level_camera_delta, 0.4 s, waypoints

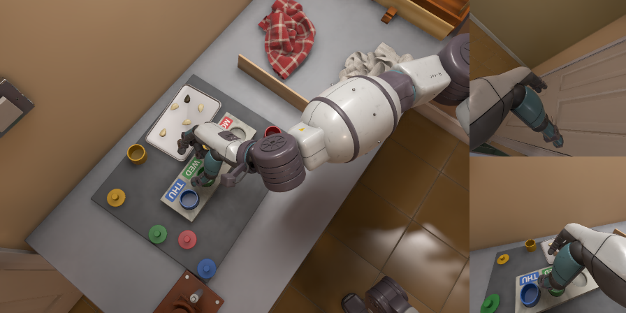R -72 780 233, -51 83 -24, -41 0 91, 38, tips 21 18 153, 21 98 155, 8 55 92. L -265 430 -286, -85 18 49, 38 -43 82, 119, tips 21 13 152, 30 -130 154, 6 -130 154. Base. Camera 870, 4 95 31, 100 -4 0

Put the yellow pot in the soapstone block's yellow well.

R378515543500520501499t500500500i500500500m500500501 L500500501500500500500 B500500500
